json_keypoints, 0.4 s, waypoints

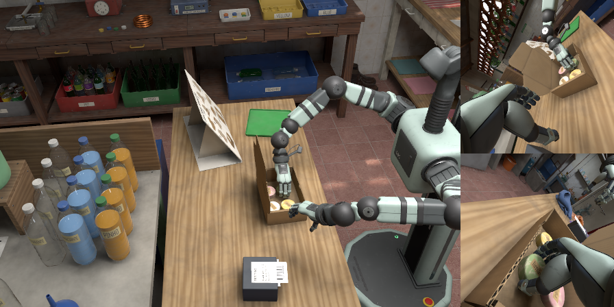R 562 -44 840, 2 0 -100, 1 100 0, 51, tips 13 7 105, 18 69 105, 3 72 105, -11 68 102. L 562 247 993, 20 -15 -97, -55 80 -24, 61, tips 12 -2 105, 18 -76 105, 3 -76 105, -11 -76 102. Base. Camera 831 1120 2069, -4 -75 -65, -99 9 -5
{"right": {"points": [559.6, -44.7, 959.8, 561.5, -79.6, 839.7, 562.1, -9.0, 839.9], "thumb": [12.9, 7.1, 104.6], "index": [17.8, 68.9, 105.3], "middle": [3.4, 71.6, 105.5], "ring": [-10.6, 67.5, 102.3]}, "left": {"points": [538.0, 265.4, 1109.0, 539.8, 279.4, 983.1, 584.4, 214.5, 1002.7], "thumb": [12.5, -2.3, 104.6], "index": [17.5, -76.1, 105.4], "middle": [3.3, -76.0, 105.4], "ring": [-10.6, -76.1, 102.3]}, "base": [0.0, 0.0, 0.000]}

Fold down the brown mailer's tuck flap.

{"right": {"points": [559.7, -44.5, 959.5, 561.5, -86.8, 839.4, 562.1, -1.8, 839.6], "thumb": [12.8, 0.6, 104.6], "index": [17.8, 77.4, 105.3], "middle": [3.3, 79.1, 105.5], "ring": [-10.4, 78.4, 102.3]}, "left": {"points": [538.1, 265.3, 1109.0, 539.9, 279.4, 983.1, 584.5, 214.5, 1002.6], "thumb": [12.6, -2.2, 104.6], "index": [17.5, -76.3, 105.4], "middle": [3.3, -76.6, 105.4], "ring": [-10.5, -76.7, 102.3]}}
